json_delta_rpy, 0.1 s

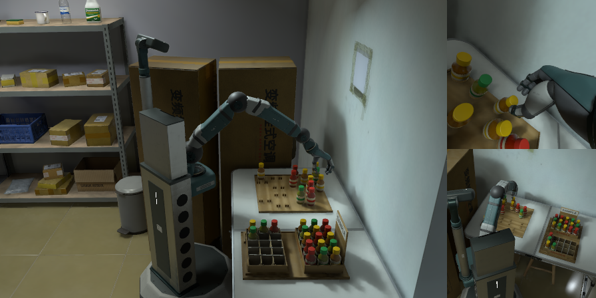R 571 -414 122, 0 0 -100, 76 -65 0, 38, tips 15 20 124, 21 73 126, 4 73 125. Base. Camera -965 -1462 1063, 59 70 -41, 76 -65 -2

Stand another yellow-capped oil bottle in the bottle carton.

{"arm": {"position": {"x": -0.1, "y": 0.0, "z": -3.9}}}
